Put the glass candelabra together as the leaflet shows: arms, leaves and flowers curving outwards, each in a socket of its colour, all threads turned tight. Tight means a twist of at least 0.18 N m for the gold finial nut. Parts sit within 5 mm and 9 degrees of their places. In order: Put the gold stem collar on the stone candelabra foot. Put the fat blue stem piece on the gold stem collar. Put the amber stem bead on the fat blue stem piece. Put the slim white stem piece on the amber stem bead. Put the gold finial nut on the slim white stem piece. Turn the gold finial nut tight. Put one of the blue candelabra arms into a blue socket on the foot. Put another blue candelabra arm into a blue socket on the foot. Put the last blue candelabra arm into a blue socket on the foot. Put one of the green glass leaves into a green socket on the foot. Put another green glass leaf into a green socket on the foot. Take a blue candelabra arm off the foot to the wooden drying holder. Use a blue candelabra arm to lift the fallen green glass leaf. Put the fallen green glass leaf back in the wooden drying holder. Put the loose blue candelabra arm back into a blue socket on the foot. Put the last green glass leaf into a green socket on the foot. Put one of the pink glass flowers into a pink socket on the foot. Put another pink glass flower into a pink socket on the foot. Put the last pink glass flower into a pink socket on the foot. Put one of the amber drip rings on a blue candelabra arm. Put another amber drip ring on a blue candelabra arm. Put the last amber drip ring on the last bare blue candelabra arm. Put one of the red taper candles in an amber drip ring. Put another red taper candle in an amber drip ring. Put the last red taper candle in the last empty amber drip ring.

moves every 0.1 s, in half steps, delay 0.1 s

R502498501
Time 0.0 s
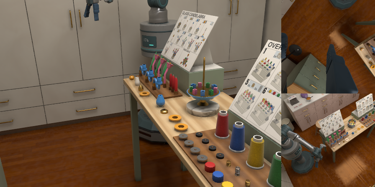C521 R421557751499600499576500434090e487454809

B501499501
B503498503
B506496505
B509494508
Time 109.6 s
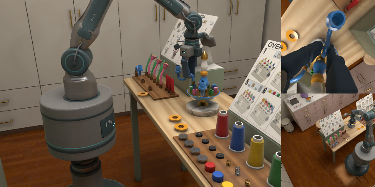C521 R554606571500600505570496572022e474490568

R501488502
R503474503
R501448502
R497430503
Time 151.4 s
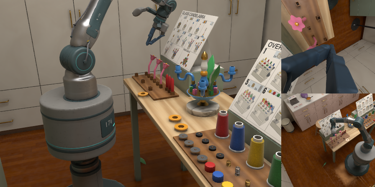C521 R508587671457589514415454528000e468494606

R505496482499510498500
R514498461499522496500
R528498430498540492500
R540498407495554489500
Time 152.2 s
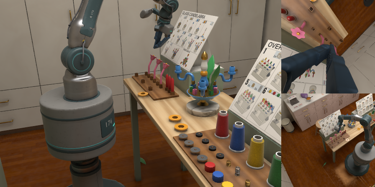C521 R520587645477593527440464572000e460485589

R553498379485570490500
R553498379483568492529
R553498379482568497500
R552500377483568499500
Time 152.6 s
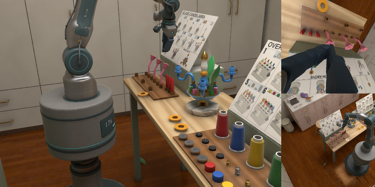C521 R532587617496597524486475596001e454481577

R551500375483568499500
R550500375484568501500
R550502375486570502500
R548506378487568504500
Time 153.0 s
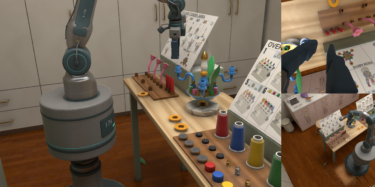C521 R543587592504599515533485593029e456481572

R545508389485562506500
R542510407483552507500
R534512436483538507500
R524512462485524506500
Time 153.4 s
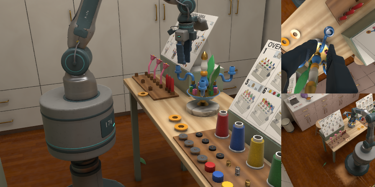C521 R551590573502600505566495575029e464484569

R514506483489510505500
hold
hold
R498496499
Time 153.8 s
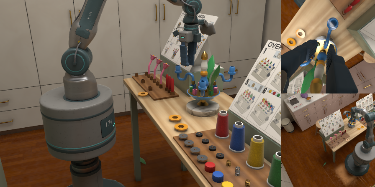C521 R553591571500600500569500572029e467486570

hold
R498504499500500500494
R498518501
R500536500
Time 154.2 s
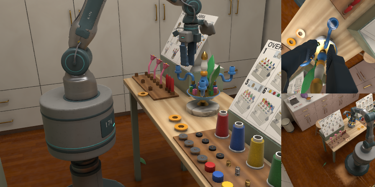C521 R553593571500600500569500572026e468486570

R502550501
R501552502
R500542500
R498528499
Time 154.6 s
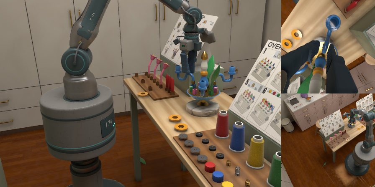C521 R554603571500600500569501572023e473489570

R495522497
R495514497
R498506499
R498498499499500498483
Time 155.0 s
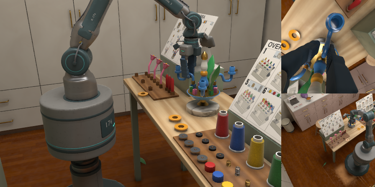C521 R553606571500600500569500572023e474489570

hold
R498496499
hold
R499496498502500501500
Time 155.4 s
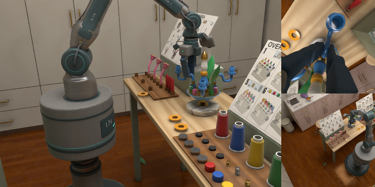C521 R554606571500600500569500572012e474489570

R499494498504500505500
R499488498504500507500
R499482498502500506500
R499468498501500504500
